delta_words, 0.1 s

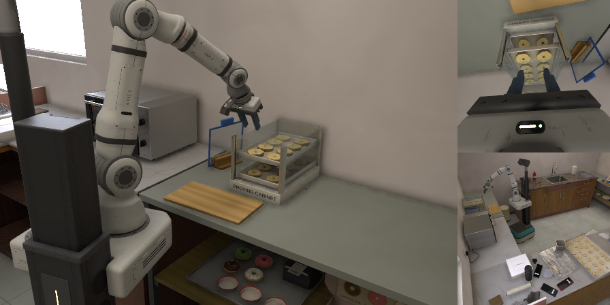R 85 422 1403, 30 86 42, -81 -1 59, 40. Base. Camera 719, 1 35 94, 100 -2 0

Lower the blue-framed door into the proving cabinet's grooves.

R left 3 down 1 away 13 tipaway 0 B500500500
